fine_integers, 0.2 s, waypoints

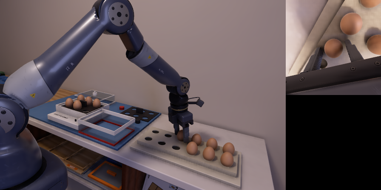R 551 -314 47, 16 -13 -98, -63 -77 0, 56. Base. Camera -139 -481 426, 85 44 -29, 48 -88 6
55133,-31403,4693,28769,-10280,2960,5580,0,0,0

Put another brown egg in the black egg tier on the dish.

55149,-31409,4799,28728,-10257,2958,5580,0,8,0
